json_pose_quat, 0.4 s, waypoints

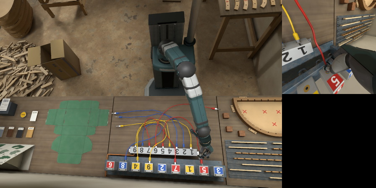R 765 198 150, 72 -39 -57, 3 85 -53, 0, tips 17 37 125, 17 50 125, 7 45 63. Base. Camera 811 -19 1388, -37 -14 -92, -2 99 -14
{"arm": {"position": [0.765, 0.198, 0.150], "rotation": [0.380, -0.094, 0.882, -0.262], "gripper": 0.000, "thumb": [0.017, 0.037, 0.125], "index": [0.017, 0.050, 0.125], "middle": [0.007, 0.045, 0.063]}, "base": [0.000, 0.000, 0.000]}

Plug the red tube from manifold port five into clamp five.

{"arm": {"position": [0.764, 0.199, 0.151], "rotation": [0.382, -0.097, 0.881, -0.262], "thumb": [0.018, 0.066, 0.112], "index": [0.022, 0.024, 0.112]}, "base": [0.000, 0.000, -0.001]}
